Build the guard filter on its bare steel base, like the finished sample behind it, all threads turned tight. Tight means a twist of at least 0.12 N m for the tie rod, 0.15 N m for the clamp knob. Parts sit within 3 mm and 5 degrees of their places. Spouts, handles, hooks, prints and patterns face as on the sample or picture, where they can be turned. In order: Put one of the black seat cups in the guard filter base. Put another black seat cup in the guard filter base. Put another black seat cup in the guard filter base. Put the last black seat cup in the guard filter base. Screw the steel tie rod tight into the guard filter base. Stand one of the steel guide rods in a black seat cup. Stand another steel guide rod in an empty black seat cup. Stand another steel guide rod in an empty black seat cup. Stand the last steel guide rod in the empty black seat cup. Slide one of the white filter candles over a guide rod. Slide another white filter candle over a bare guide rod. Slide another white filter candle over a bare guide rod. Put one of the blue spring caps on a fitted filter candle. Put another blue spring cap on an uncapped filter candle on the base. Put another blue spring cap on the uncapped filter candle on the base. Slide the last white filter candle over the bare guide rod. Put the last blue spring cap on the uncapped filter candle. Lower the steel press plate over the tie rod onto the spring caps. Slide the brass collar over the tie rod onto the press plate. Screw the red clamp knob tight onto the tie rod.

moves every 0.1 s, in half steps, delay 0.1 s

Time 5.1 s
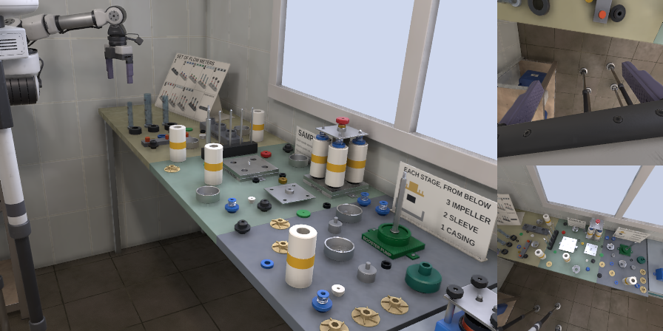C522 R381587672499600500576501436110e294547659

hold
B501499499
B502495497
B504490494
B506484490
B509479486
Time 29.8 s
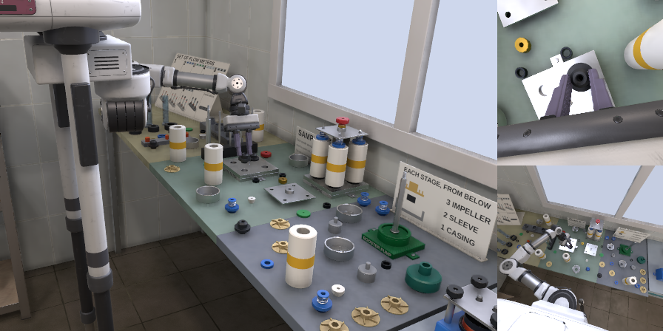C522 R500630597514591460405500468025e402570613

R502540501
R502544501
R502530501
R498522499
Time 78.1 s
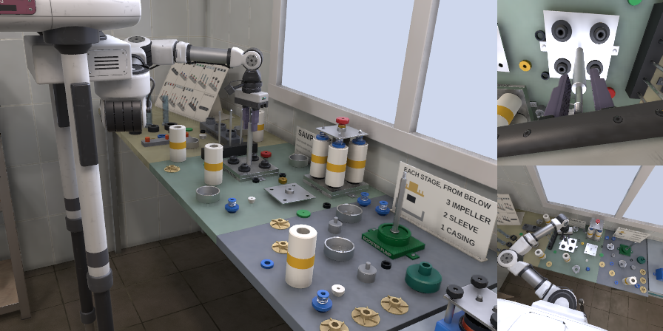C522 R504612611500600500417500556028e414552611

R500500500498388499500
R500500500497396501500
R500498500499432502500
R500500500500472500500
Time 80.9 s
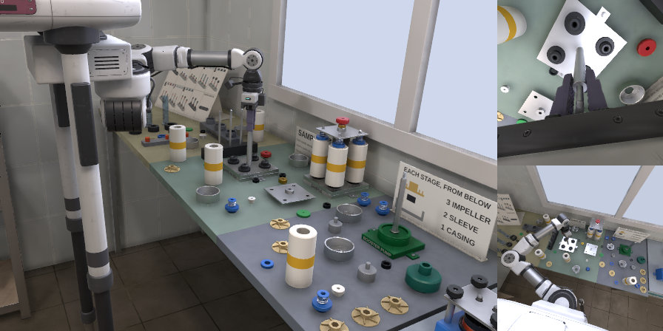C522 R504612611500600500541500591017e414560613

R496500503501612498500
R496500503501610498500
R496500503501610498500
R498500503501610498500
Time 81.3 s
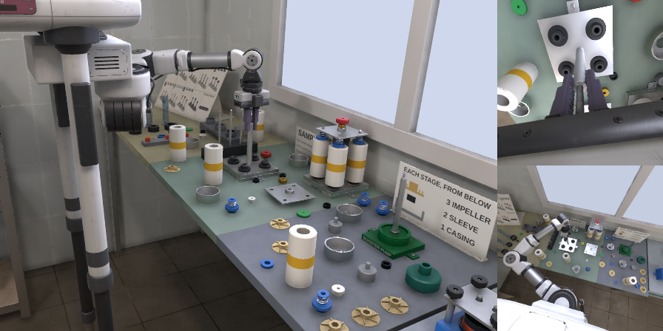C522 R504612611500600500593500537017e415563614

R498500503501612498500
R498500503501612498500
R498500503501610498500e499520502
R498500503501610498500
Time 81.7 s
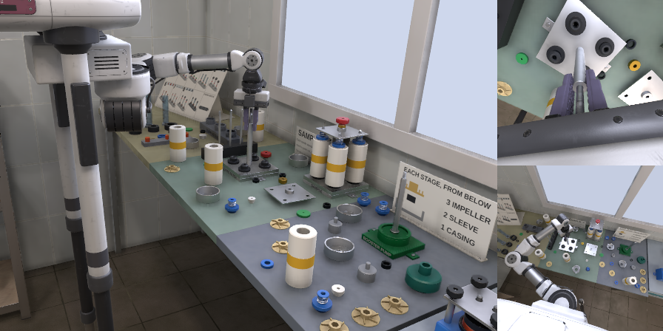C522 R504612611499600500592500461017e415567614

R498500503501610498500
R498500503501612498500
R499500502501606498500
R499500502501570498500
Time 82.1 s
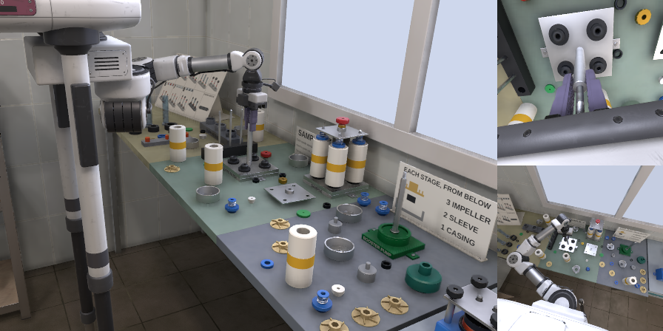C522 R504612611499600500540500409018e415569615

R499500502499530497500
hold
R499500502500502500500
hold
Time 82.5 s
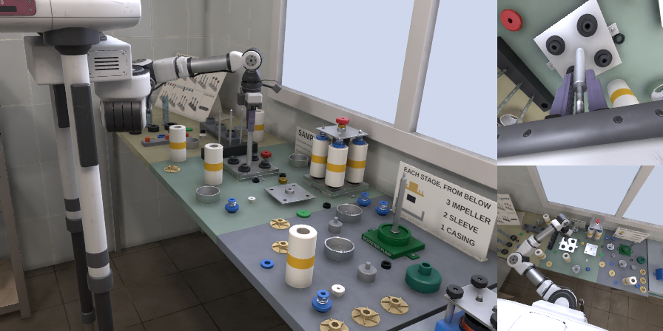C522 R504612611500600500520500402017e415570615

R499500502500500500511
hold
hold
hold
hold
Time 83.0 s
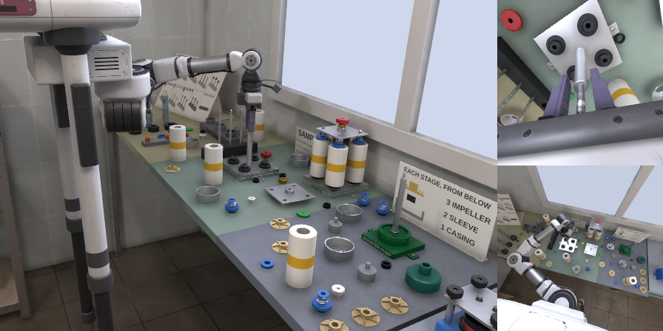C522 R504612611500600500520500402028e415570615

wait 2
R500482500
R500462500
R500440500e498448495
R500430500500500500496e500434491
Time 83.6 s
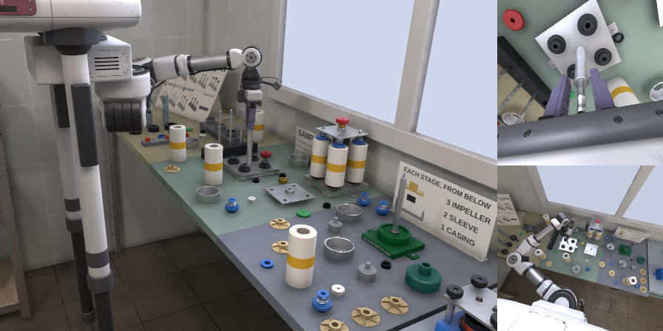C522 R504608611500600500520500402028e415565614

R500418500e503438490
R498414503e508450490
R489420524500488500500
R477436549500476500500
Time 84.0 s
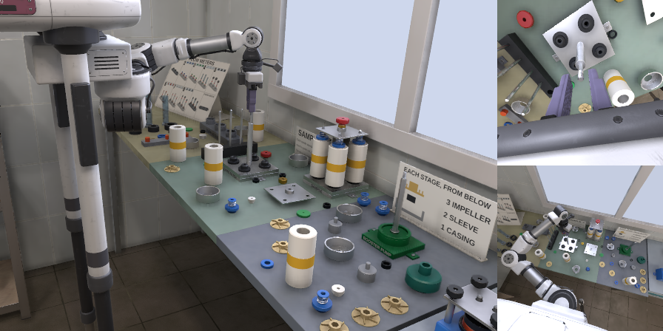C522 R504591612500600500520500402024e416554612

R467464568500466500500
R462492577499462502500
R461514579499460502500
R463528580500460500500
